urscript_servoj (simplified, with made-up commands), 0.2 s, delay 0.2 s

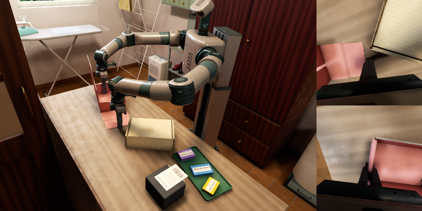R joints 87 18 -93 77 87 -85 50, 691 -66 15, 0 0 -100, -16 99 0, 9. L joints 96 52 -107 99 92 -78 58, 609 339 23, -1 -1 -100, -19 98 -1, 0. Torso joints 658. Base. Camera 634 1255 767, -21 -81 -55, -98 21 6
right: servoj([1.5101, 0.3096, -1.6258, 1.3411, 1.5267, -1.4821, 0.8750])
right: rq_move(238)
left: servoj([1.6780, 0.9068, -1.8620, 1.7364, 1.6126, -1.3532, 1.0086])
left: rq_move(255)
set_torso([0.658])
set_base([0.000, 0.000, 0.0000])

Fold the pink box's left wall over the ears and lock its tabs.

right: servoj([1.5053, 0.3080, -1.6280, 1.3365, 1.5257, -1.4798, 0.8736])
right: rq_move(245)
left: servoj([1.6684, 0.8886, -1.8600, 1.6959, 1.6138, -1.3510, 0.9739])
left: rq_move(254)
set_base([0.000, 0.000, 0.0001])
